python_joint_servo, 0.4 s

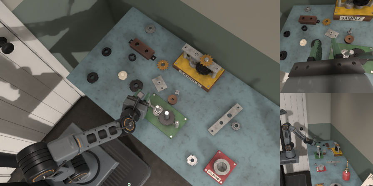R joints 18 -6 140 -73 -31 -129, 473 -36 144, 84 24 -49, 29 -96 1, 31. Torso joints 429. Base. Camera 286 -322 1251, 16 26 -95, 65 -76 -10
arm.servo_j([0.309, -0.111, 2.450, -1.275, -0.533, -2.245])
arm.gripper.move(0.031)
torso.move(0.429)
base.move(0.000, 0.000, 0.000)

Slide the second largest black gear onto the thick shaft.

arm.servo_j([0.145, 0.073, 2.403, -1.228, -0.556, -2.384])
arm.gripper.move(0.049)
